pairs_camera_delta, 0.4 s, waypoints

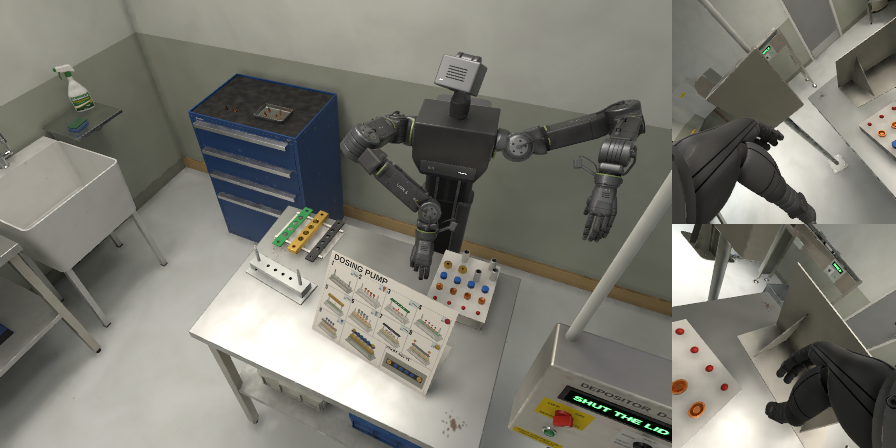R 280 146 1371, 8 62 78, -25 77 -59, 32, tips 12 17 104, 20 62 106, 5 62 105, -8 34 56, -18 33 50. L 689 1 1189, 5 69 72, 34 -69 64, 81, tips 13 10 103, 18 -89 104, 3 -90 105, -11 -90 102, -24 -88 86. Base. Camera 2197, -5 -69 -72

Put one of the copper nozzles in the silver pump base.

R: position x=+75 y=+54 z=+102 rotation rx=-5.1 ry=-2.3 rz=-0.8 grip=+1 thumb thumb_x=+0 thumb_y=+0 thumb_z=+0 index index_x=+0 index_y=+0 index_z=+0 middle middle_x=+0 middle_y=-1 middle_z=+0 ring ring_x=+0 ring_y=+0 ring_z=+0 little little_x=+0 little_y=+0 little_z=+0 | L: position x=-1 y=+0 z=+0 rotation rx=+0.0 ry=+0.1 rz=+0.0 | base forward=+0 left=+0 turn_left=+0.0
